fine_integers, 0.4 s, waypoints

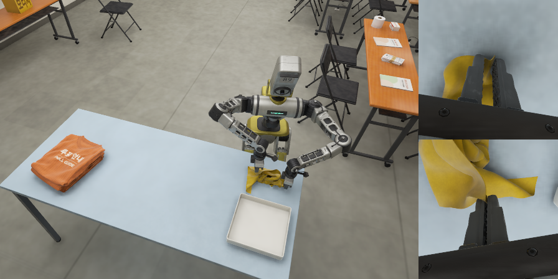R 403 -102 117, 0 0 -100, 100 3 0, 1. L 424 87 13, -4 1 -100, 97 -24 -4, 12. Base. Camera 1441 -289 1430, -69 -6 -72, -10 100 1
40318,-10248,11727,21879,22525,6,120,42357,8666,1289,-24476,-19126,401,1210,0,0,0

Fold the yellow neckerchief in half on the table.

40335,-10240,11716,21881,22519,0,299,41892,8832,1098,-24442,-19105,443,115,-19,-1,0
